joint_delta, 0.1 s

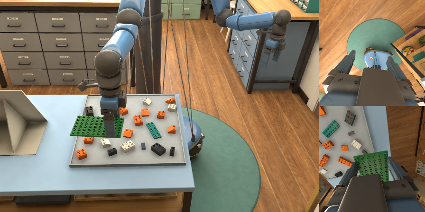R joints 48 57 41 0 -98 -94, 512 -691 1057, 0 -1 -100, 72 -70 0, 89. L joints 0 21 92 0 -113 0, 553 221 981, 0 0 -100, 0 -100 0, 94. Torso joints 771. Base. Camera 1157 -1094 1698, -58 55 -60, 67 74 2

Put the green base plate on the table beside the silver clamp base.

R499497509499495501488 L502500499500501498500 B499499500
